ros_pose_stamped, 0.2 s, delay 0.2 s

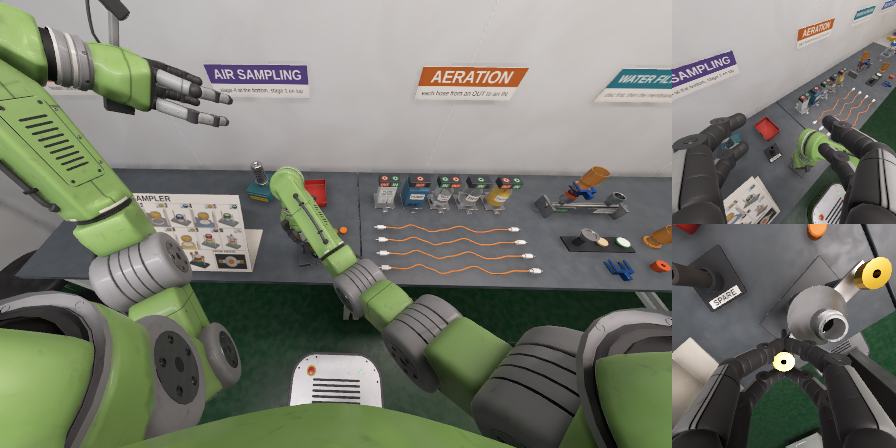R 511 139 141, 0 0 -100, -57 -82 0, 0, tips 18 -6 147, 18 8 147, -18 7 148, -18 -7 147. L 517 251 595, 62 -54 -57, -66 -75 0, 85, tips 18 50 147, 18 -50 147, -18 -50 147, -18 50 147. Base. Camera 106 5 799, 57 2 -82, 3 -100 0
right_pose: {position: {x: 0.5106, y: 0.1387, z: 0.1409}, orientation: {x: -0.955, y: 0.296, z: 0.001, w: 0.002}}
right_gripper: {position: 0.0000}
right_thumb: {thumb_x: 0.0184, thumb_y: -0.0062, thumb_z: 0.1470}
right_index: {index_x: 0.0184, index_y: 0.0078, index_z: 0.1470}
right_middle: {middle_x: -0.0184, middle_y: 0.0075, middle_z: 0.1475}
right_ring: {ring_x: -0.0184, ring_y: -0.0065, ring_z: 0.1470}
left_pose: {position: {x: 0.5169, y: 0.2506, z: 0.5946}, orientation: {x: 0.830, y: -0.312, z: 0.433, w: 0.164}}
left_gripper: {position: 0.0846}
left_thumb: {thumb_x: 0.0184, thumb_y: 0.0502, thumb_z: 0.1467}
left_index: {index_x: 0.0184, index_y: -0.0504, index_z: 0.1467}
left_middle: {middle_x: -0.0184, middle_y: -0.0505, middle_z: 0.1468}
left_ring: {ring_x: -0.0184, ring_y: 0.0503, ring_z: 0.1469}
base: {forward: 0.0000, left: 0.0000, turn_left: 0.000}

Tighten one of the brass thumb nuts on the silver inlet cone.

right_pose: {position: {x: 0.5098, y: 0.1375, z: 0.1407}, orientation: {x: -0.716, y: 0.698, z: -0.003, w: 0.004}}
right_thumb: {thumb_x: 0.0184, thumb_y: 0.0254, thumb_z: 0.1259}
right_index: {index_x: 0.0184, index_y: -0.0353, index_z: 0.1139}
right_middle: {middle_x: -0.0184, middle_y: -0.0361, middle_z: 0.1133}
right_ring: {ring_x: -0.0184, ring_y: 0.0357, ring_z: 0.1138}
left_pose: {position: {x: 0.5170, y: 0.2508, z: 0.5946}, orientation: {x: 0.830, y: -0.312, z: 0.433, w: 0.163}}
left_gripper: {position: 0.0849}
left_thumb: {thumb_x: 0.0184, thumb_y: 0.0503, thumb_z: 0.1467}
left_index: {index_x: 0.0184, index_y: -0.0506, index_z: 0.1463}
left_middle: {middle_x: -0.0184, middle_y: -0.0507, middle_z: 0.1468}
left_ring: {ring_x: -0.0184, ring_y: 0.0511, ring_z: 0.1468}
base: {forward: 0.0000, left: 0.0001, turn_left: 0.000}
